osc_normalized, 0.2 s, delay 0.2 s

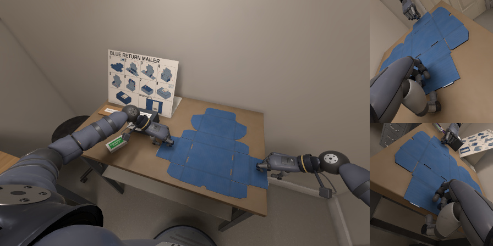R 465 -229 2, 1 14 -99, 9 99 14, 18, tips 17 23 106, 17 70 107, 6 43 74, -10 40 66, -22 40 59. L 469 237 -2, 1 -13 -99, -8 99 -13, 18, tips 17 -24 106, 17 -70 107, 6 -43 74, -10 -40 66, -21 -39 60. Base. Head 17 49. Camera 123 23 614, 63 20 -75, 30 -96 0

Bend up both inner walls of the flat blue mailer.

[0.001, 0.006, -0.019, 0.000, 0.000, 0.000, 0.62, 0.000, 0.000, 0.000, 0.000, 0.000, 0.000, 0.000, 0.000, 0.000, 0.000, 0.000, 0.000, 0.000, 0.000, 0.000, 0.001, -0.042, 0.007, 0.000, 0.000, 0.000, 0.61, 0.000, 0.000, 0.000, 0.000, 0.000, 0.000, 0.000, 0.000, 0.000, 0.000, 0.000, 0.000, 0.000, 0.000, 0.000, 0.000, 0.000, 0.000, 0.000, 0.000]
